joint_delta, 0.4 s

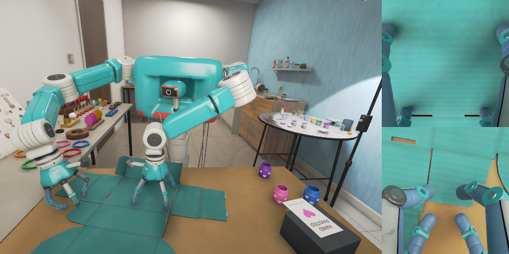R joints 68 39 -75 61 -80 68 -116, 551 -197 34, -6 31 -95, 81 -53 -23, 37, tips 0 -26 123, 25 0 123, 0 25 123, -25 0 123. L joints 88 16 -104 74 -85 59 -60, 451 18 12, 0 0 -100, -70 -72 0, 126, tips 0 73 123, 73 0 123, 0 -74 123, -74 0 123. Torso joints 433. Base. Camera 919 182 425, -94 -11 -32, -14 99 6

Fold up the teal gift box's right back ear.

R500459498416511522456501t500499500i501500500m500500500r500500500 L483488493479496492490493t500494503i501500500m500508503r513500504 T499 B500500500
